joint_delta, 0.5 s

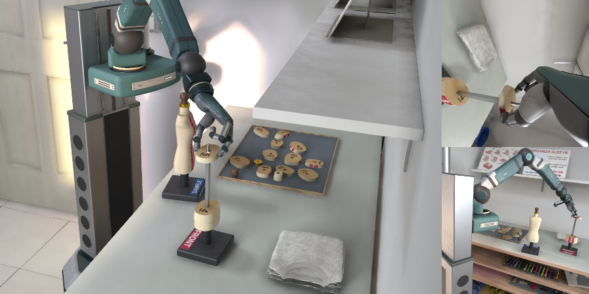R joints 22 41 85 1 -54, 728 -286 298, 21 -61 -77, 95 32 1, 33, tips 16 13 124, 15 77 125, 6 44 69. Torso joints 730. Base. Camera 1542 -1178 861, -60 68 -42, 74 67 3

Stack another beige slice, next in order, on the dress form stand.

R500558508434500485t500504500i501496499m500500501 B500500500
